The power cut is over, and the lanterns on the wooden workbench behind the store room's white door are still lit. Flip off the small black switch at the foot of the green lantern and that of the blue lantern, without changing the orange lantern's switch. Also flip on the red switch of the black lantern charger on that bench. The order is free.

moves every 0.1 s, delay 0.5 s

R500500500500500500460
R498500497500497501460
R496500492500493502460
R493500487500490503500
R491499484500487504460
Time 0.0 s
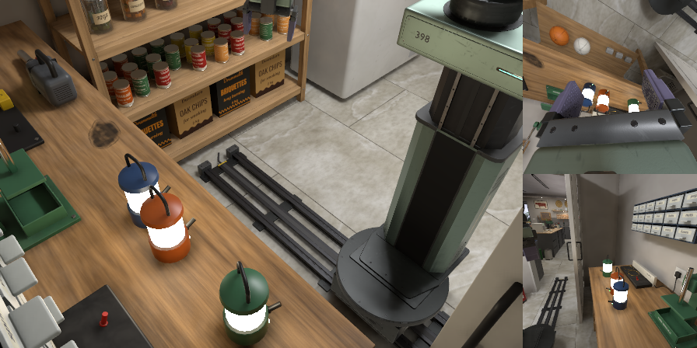C546 R503628491492600495597507479094e532580490

R489499482500484505460
R489499481500483505460
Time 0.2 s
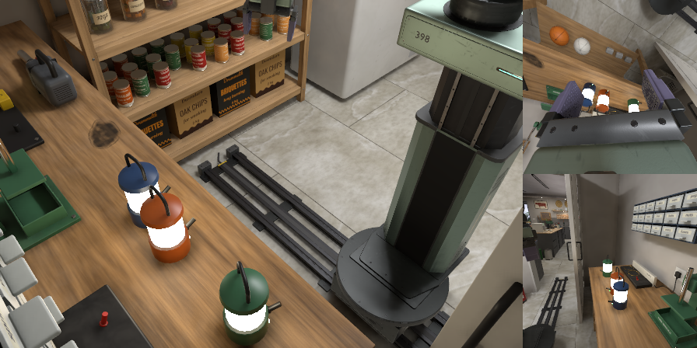C546 R503628491491599495598507479094e532580490

R489499480500483505465
R489499480501483505500
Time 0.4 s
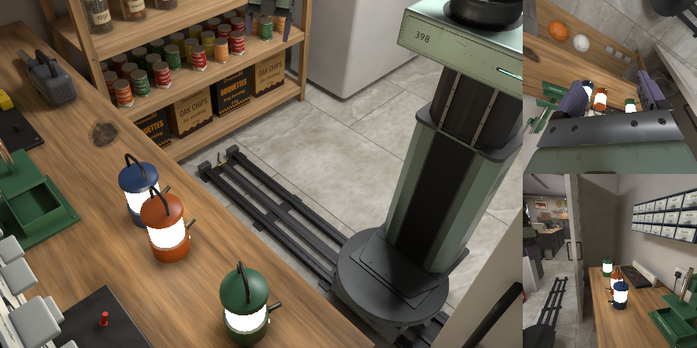C546 R502628489490599494599509486071e532580489

R488499480501484506500
R489498481501484506500
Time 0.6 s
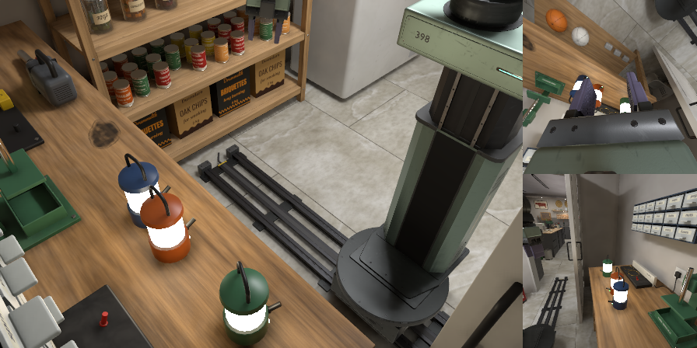C546 R500628485487599493599512497042e531580486

R489498481502483506500
R489498480502484506500
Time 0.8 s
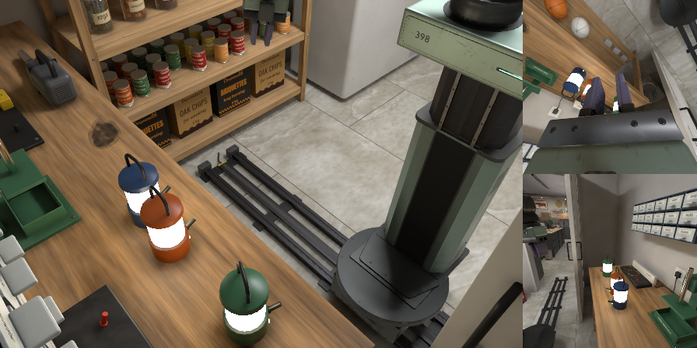C546 R498628482485599492599515507021e530580483

R488498480502484506500
R489498480502484506500
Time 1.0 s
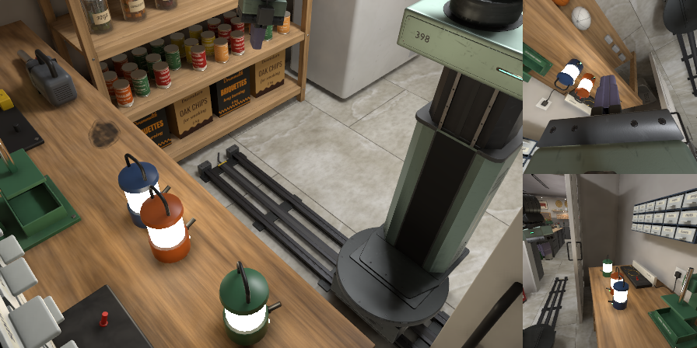C546 R495627476482598490595520523000e529580480

R489498480502484506500
R489498481502484506500
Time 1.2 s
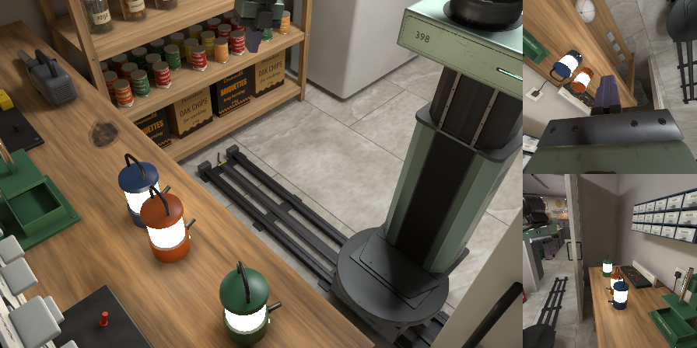C546 R493627472479597489590524535000e528580477

R489498481503484506500
R489498481503484507500
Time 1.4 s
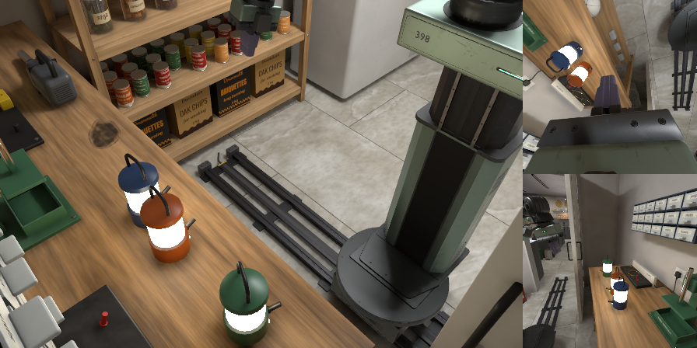C546 R490626467476596488584527547000e527580474

R488497480503484507500
R489497480504484506500
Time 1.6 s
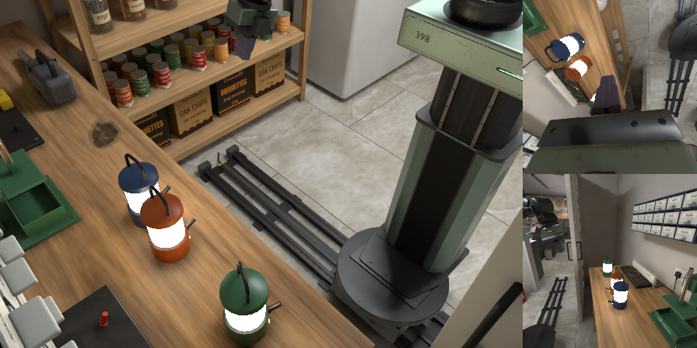C546 R488626463473595486576530558000e526580471

R489497480504484507500
R489497481504485507500
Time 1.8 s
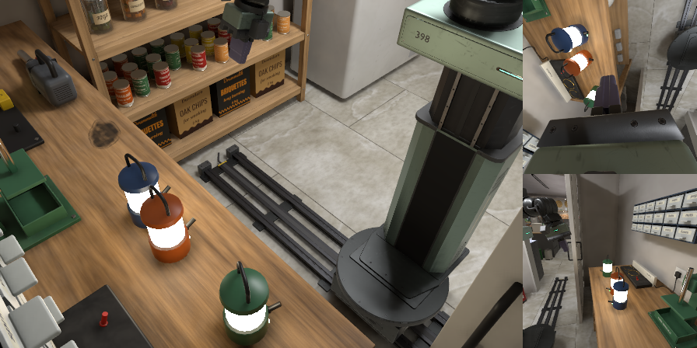C546 R485626458471594485567532567000e525580468

R489497481504485507500
R488497480504484507500
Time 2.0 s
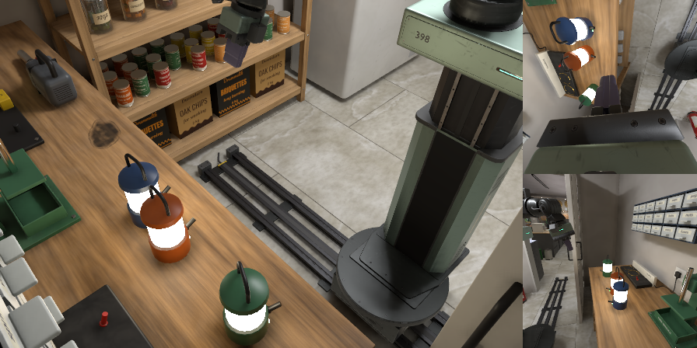C546 R483625455468593484559533574000e523580465

R489498480505484506500
R489498480505485506500
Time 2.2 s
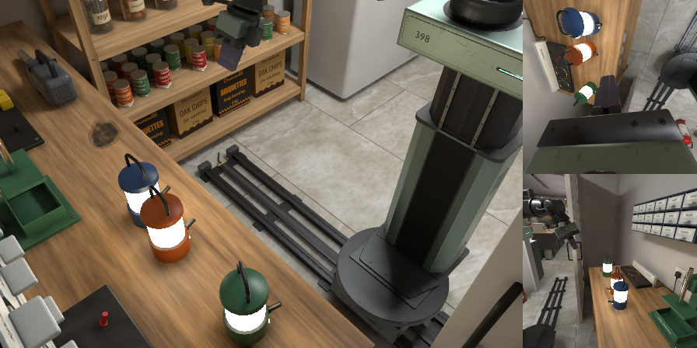C546 R481625450466592482547533582000e522580462

R489498480505485507500
R488498481506485507500
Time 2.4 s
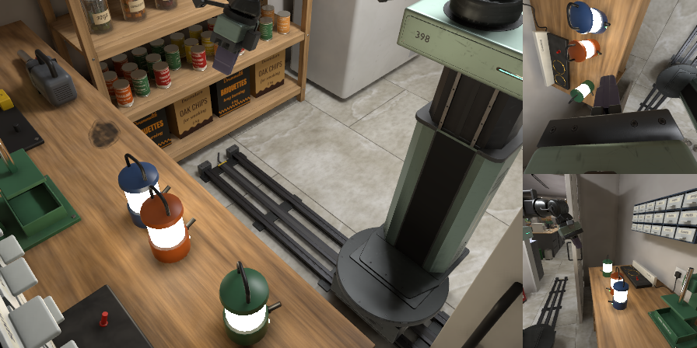C546 R478624445463591481532532589000e521580459

R488497480506485506500
R489497480506485506500
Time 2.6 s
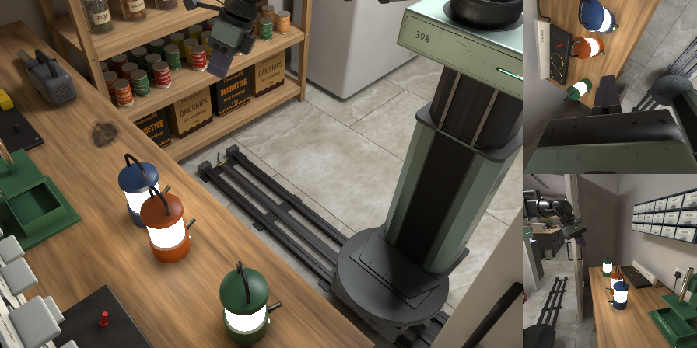C546 R475623440460589479519530593000e519580456

R489498480506485506500
R489498480506485506500
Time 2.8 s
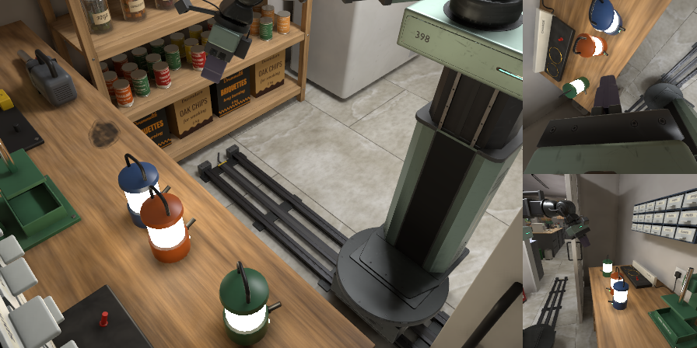C546 R473623436459588478506527596000e518580453

R488498479506485506500
R488498479506485505500
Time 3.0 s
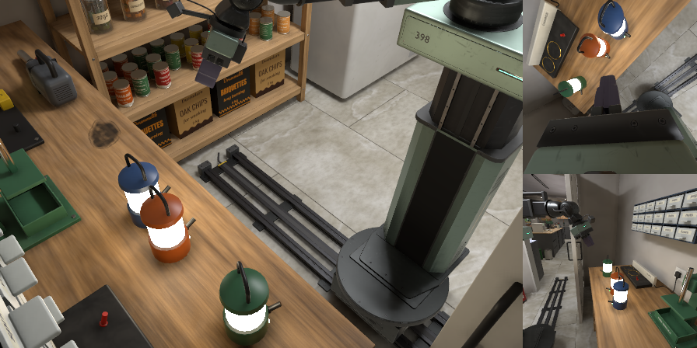C546 R470622431457587477493522597000e516580449

R488498480507485505500
R488498480507485505500
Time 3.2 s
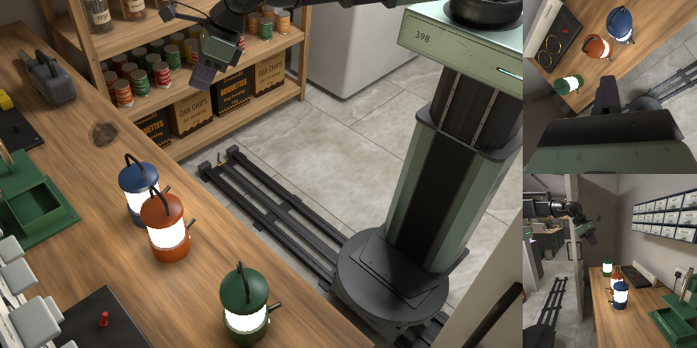C546 R468622427455586476481517597000e514580446

R489499480507485505500
R489499480507485505500
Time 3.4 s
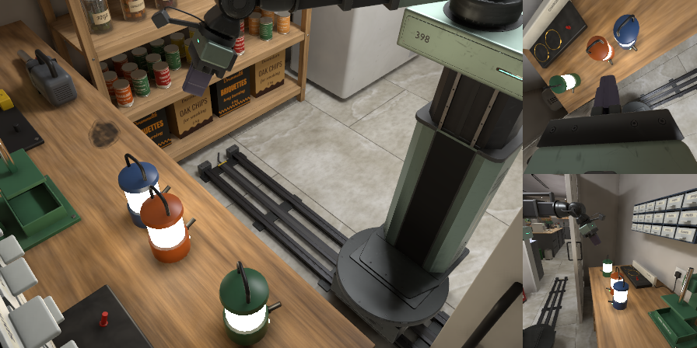C546 R466621423454586476472512595000e512580442

R488499479507484506500
R488499479507485505500
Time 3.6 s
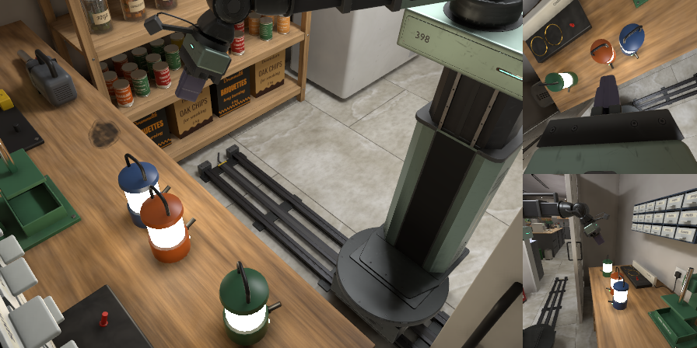C546 R462621417454585474458505591000e509580439

R488500480507485505500
R489500480507485505500
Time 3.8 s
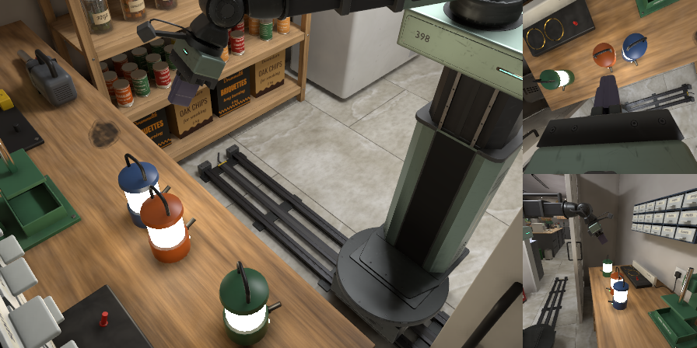C546 R460621413453584473447498585000e507579435

R489500480507485505500
R488500479507485504500
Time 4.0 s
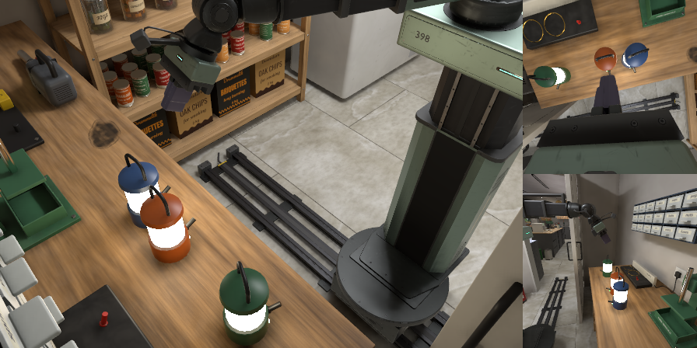C546 R457620408453584473438491578000e504579431

R488501479507485504500
R488500479507484505500
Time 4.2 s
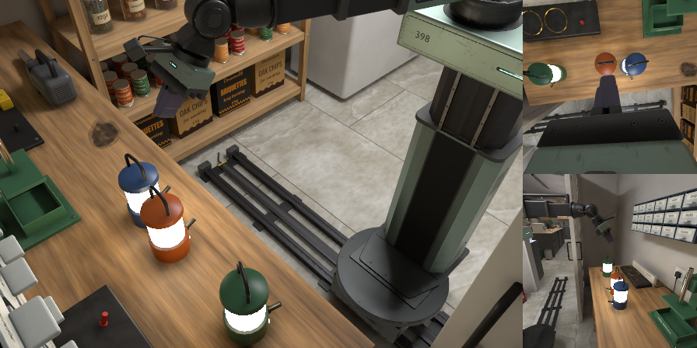C546 R455620404453584472431485571000e501579427

R488500480507484505500
R488500480507485504500
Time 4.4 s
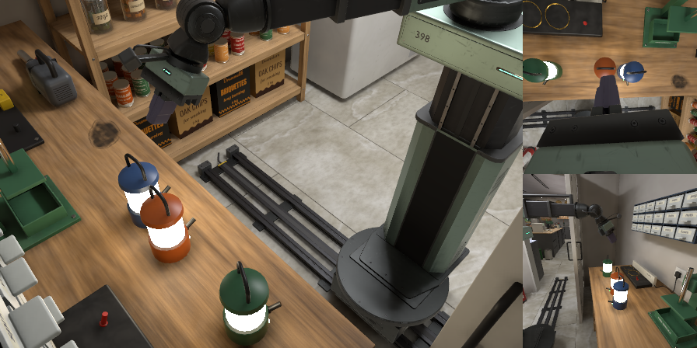C546 R452620399453584471423477559000e499579424

R488501479506485504500
R489500479506485505500
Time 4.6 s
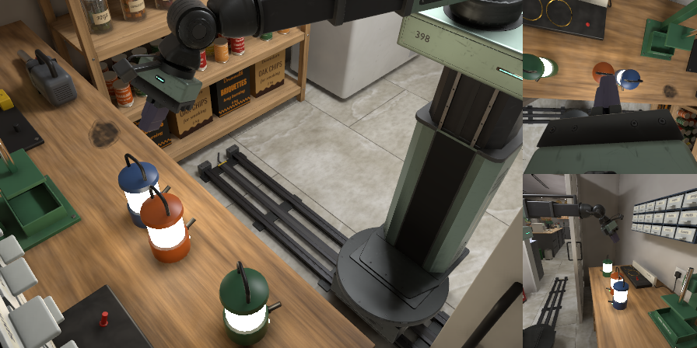C546 R450620394454584470417472548000e495579420

R489500480507485505500
R488500480507485505500
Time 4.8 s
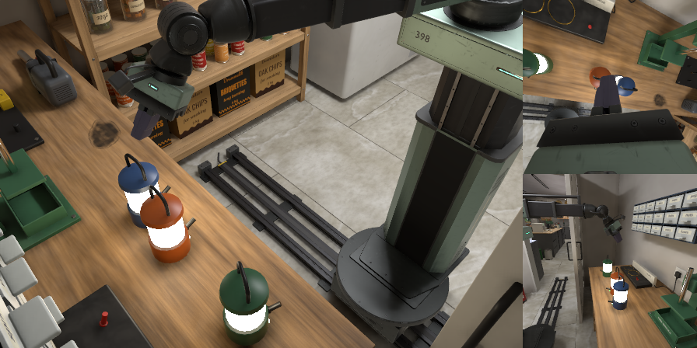C546 R447620389455584469413466535000e492579416

R488500479507485505500
R488500479507484505500
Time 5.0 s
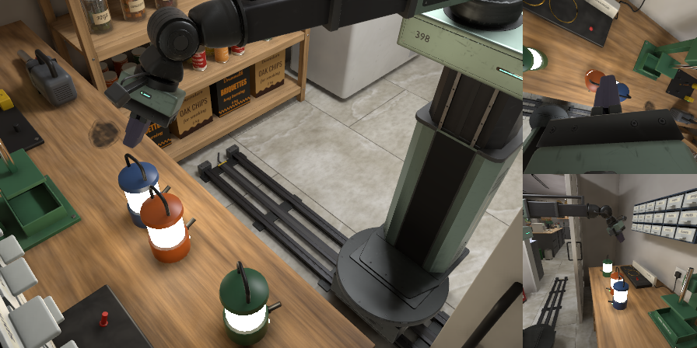C546 R444620385456584469411462523000e489579412

R488500480506484505500
R488500480506485505500
